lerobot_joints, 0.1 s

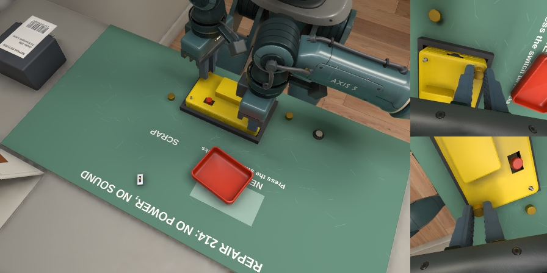R joints 106 30 -109 124 -85 73 -168, 333 -77 61, 1 0 -100, 98 -18 0, 15. L joints 74 27 -73 108 79 -103 168, 407 70 62, 0 0 -100, 100 0 0, 15. Torso joints 328. Base. Camera 756 134 617, -43 -22 -88, -46 89 0
{"right_j1.pos": 106.0, "right_j2.pos": 29.8, "right_j3.pos": -109.1, "right_j4.pos": 124.4, "right_j5.pos": -84.7, "right_j6.pos": 73.0, "right_j7.pos": -168.0, "right_grip.pos": 14, "left_j1.pos": 73.6, "left_j2.pos": 27.0, "left_j3.pos": -73.5, "left_j4.pos": 107.9, "left_j5.pos": 78.6, "left_j6.pos": -102.6, "left_j7.pos": 167.6, "left_grip.pos": 14, "t1.pos": 328.2, "forward.pos": 0.0, "left.pos": 0.0, "turn_left.pos": 0.0}

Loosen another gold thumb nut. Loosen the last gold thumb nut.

{"right_j1.pos": 107.4, "right_j2.pos": 29.2, "right_j3.pos": -110.5, "right_j4.pos": 124.5, "right_j5.pos": -84.1, "right_j6.pos": 71.8, "right_j7.pos": -143.0, "right_grip.pos": 27, "left_j1.pos": 74.8, "left_j2.pos": 27.2, "left_j3.pos": -74.7, "left_j4.pos": 107.9, "left_j5.pos": 79.6, "left_j6.pos": -101.7, "left_j7.pos": 142.9, "left_grip.pos": 27, "t1.pos": 327.2, "forward.pos": -0.2, "left.pos": -0.1, "turn_left.pos": 0.0}
